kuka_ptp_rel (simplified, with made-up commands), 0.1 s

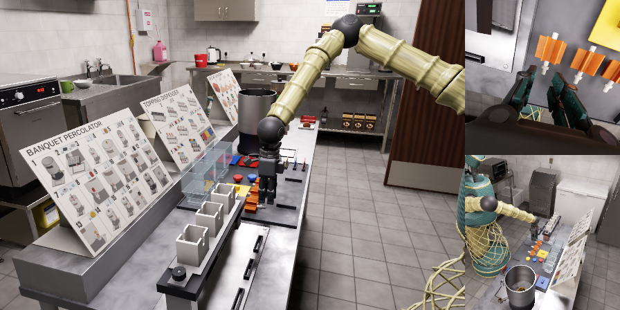R joints 120 27 40 106 -68 -52 64, 721 -117 81, 0 0 -100, -9 -100 0, 32. Torso joints 617. Base. Camera 642 829 614, 19 -91 -38, -98 -21 0

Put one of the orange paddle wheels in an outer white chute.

PTP_REL {A1 -0.71, A2 0.03, A3 -0.01, A4 -0.08, A5 -0.77, A6 0.35, A7 0.39}
